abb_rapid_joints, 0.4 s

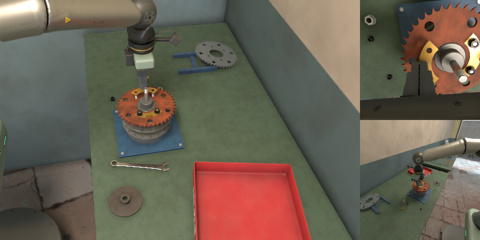R joints 28 34 52 88 -27 72 28, 576 71 138, 0 0 -100, 0 -100 0, 0. Torso joints 426. Camera 487 -669 777, 18 66 -73, 97 -22 4
MoveAbsJ [27.7,33.6,52.1,87.7,-27.3,72.3,28.3], vmax, fine, tool0;
g_MoveTo 0.3;
Set_torso [426.1];

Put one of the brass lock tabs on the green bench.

MoveAbsJ [23.8,32.5,52.0,87.3,-26.3,73.3,31.7], vmax, fine, tool0;
g_MoveTo 0.0;
